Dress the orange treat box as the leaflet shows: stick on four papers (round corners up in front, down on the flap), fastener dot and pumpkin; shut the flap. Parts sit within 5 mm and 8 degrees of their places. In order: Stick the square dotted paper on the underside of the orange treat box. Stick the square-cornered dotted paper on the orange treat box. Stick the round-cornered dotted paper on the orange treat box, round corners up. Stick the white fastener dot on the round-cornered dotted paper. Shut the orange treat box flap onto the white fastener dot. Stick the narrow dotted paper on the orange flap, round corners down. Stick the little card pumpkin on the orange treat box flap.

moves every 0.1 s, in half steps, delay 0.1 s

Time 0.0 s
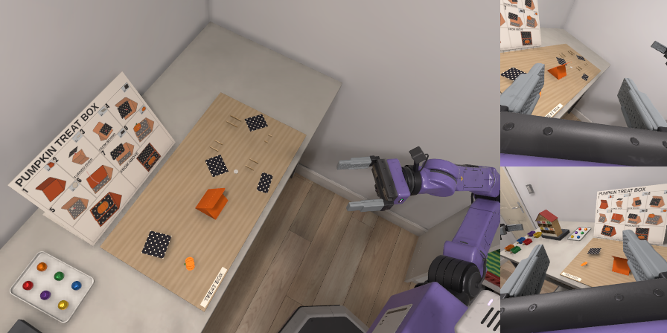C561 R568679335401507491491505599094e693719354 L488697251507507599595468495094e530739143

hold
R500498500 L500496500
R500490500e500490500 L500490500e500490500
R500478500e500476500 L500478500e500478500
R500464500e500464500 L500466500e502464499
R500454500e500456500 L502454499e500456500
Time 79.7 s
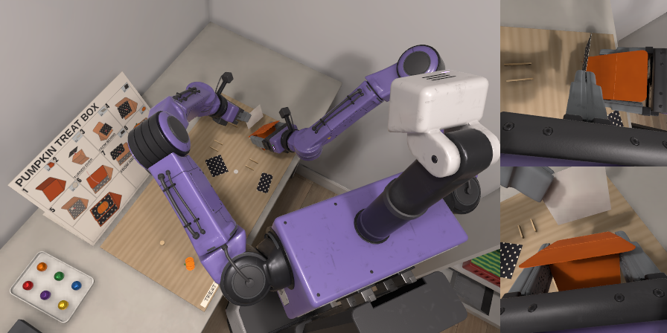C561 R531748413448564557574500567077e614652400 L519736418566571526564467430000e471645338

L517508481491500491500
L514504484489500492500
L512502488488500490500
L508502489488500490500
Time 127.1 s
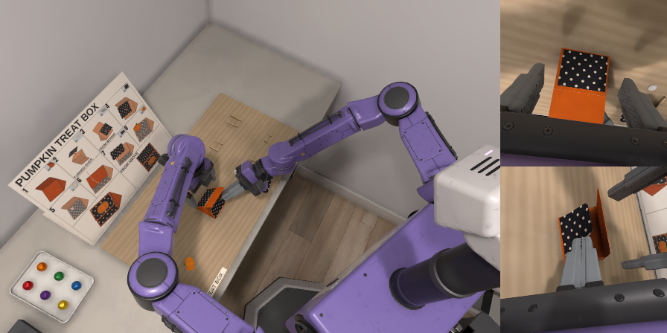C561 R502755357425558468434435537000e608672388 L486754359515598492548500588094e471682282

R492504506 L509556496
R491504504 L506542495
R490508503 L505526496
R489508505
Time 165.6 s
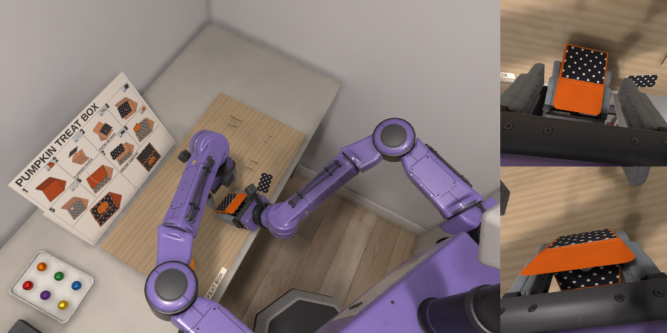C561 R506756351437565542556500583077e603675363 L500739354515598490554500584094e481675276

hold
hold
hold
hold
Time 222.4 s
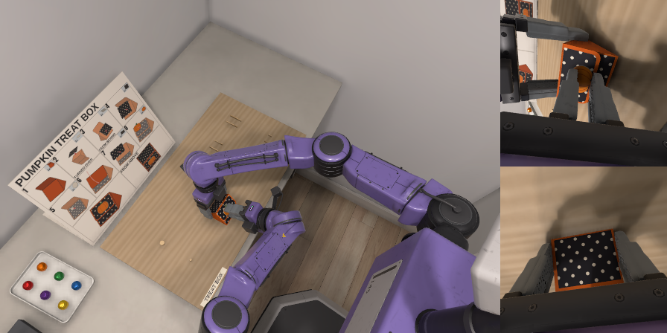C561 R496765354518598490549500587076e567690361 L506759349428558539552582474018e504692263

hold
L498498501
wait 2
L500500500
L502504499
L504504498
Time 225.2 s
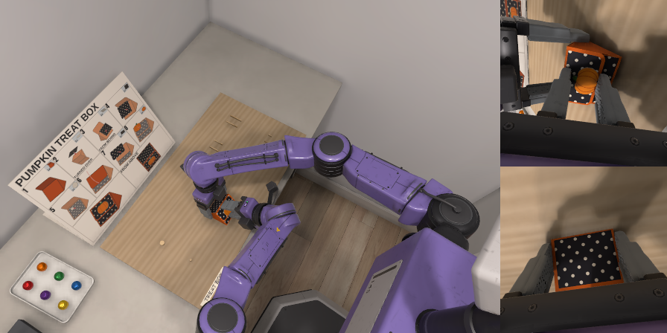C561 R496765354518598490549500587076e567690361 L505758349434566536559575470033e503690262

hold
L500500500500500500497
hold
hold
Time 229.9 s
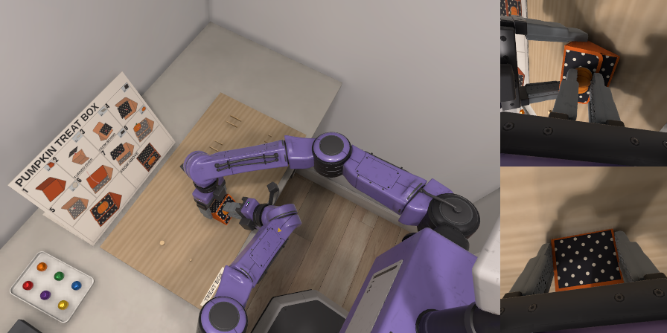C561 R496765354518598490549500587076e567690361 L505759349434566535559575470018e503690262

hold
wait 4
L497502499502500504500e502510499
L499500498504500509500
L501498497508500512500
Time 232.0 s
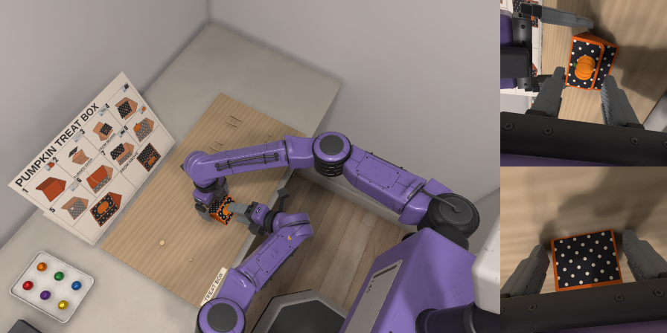C561 R496765354518598490549500587094e567690361 L511752344428558539551582474047e502690262

R491446504 L530436456
R487432506 L525448465
R484418508 L516470479e493492495
R483410511 L505486491
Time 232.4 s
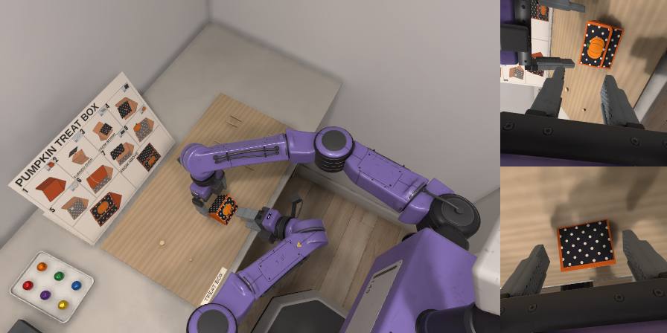C561 R494754355518598490549500587094e567685362 L516741337428558539551582474047e498685259

R485414510e491464495
R487428506e488474493
R493456504
hold
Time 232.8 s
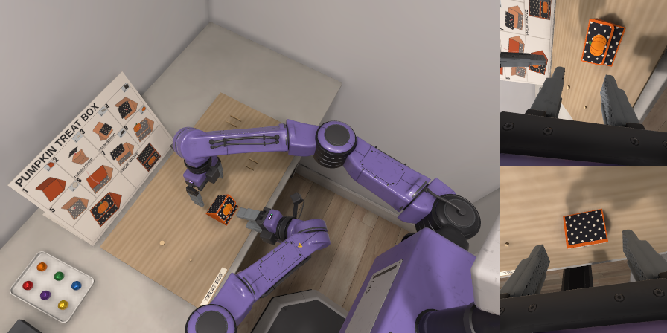C561 R491739356518598490549500587094e565678361 L516740336428558539551582474047e498686258

hold
hold
hold
hold
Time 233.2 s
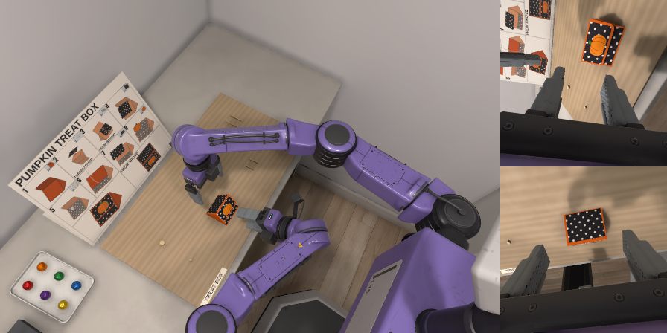C561 R491738357518598490549500587094e565677361 L516740336428557539551582474047e498686259

hold
hold
hold
hold
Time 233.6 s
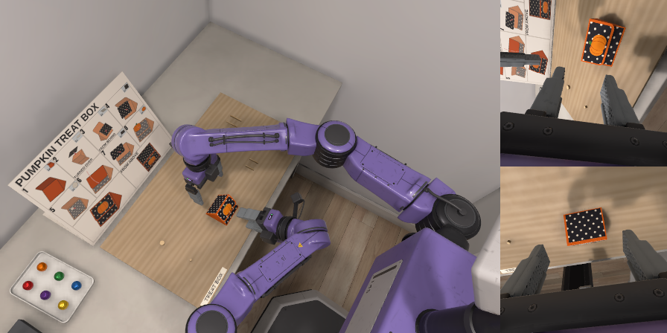C561 R491738357518598490549500587094e565677361 L516740336428557539551582474047e498686259

done
